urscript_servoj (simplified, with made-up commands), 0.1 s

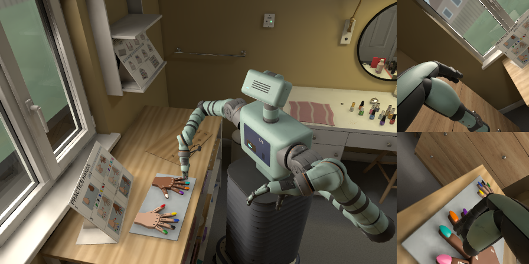R joints 6 68 -22 129 83 -59 1, 340 -243 837, 0 -1 -100, 55 84 0, 0, tips 17 37 67, 15 39 104, 5 37 63. L joints -4 83 61 123 131 -89 36, 356 363 1250, 38 -18 -91, -82 38 -42, 81, tips 13 10 103, 18 -89 104, 3 -90 105. Torso joints 253. Base. Camera 783 802 1930, -37 -73 -58, -88 47 -3
right: servoj([0.0975, 1.1920, -0.3867, 2.2445, 1.4512, -1.0361, 0.0176])
right: rq_move(255)
right: set_thumb([0.017, 0.037, 0.067])
right: set_index([0.015, 0.039, 0.104])
right: set_middle([0.005, 0.037, 0.063])
left: servoj([-0.0612, 1.4495, 1.0705, 2.1453, 2.2820, -1.5575, 0.6368])
left: rq_move(0)
left: set_thumb([0.013, 0.010, 0.103])
left: set_index([0.018, -0.089, 0.104])
left: set_middle([0.003, -0.090, 0.105])
set_torso([0.253])
set_base([0.000, 0.000, 0.0000])

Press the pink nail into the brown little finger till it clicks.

right: servoj([0.0966, 1.1906, -0.3872, 2.2449, 1.4502, -1.0351, 0.0176])
right: set_thumb([0.017, 0.038, 0.067])
right: set_index([0.014, 0.041, 0.105])
left: servoj([-0.0615, 1.4492, 1.0723, 2.1456, 2.2831, -1.5587, 0.6375])
set_base([0.000, 0.000, -0.0001])
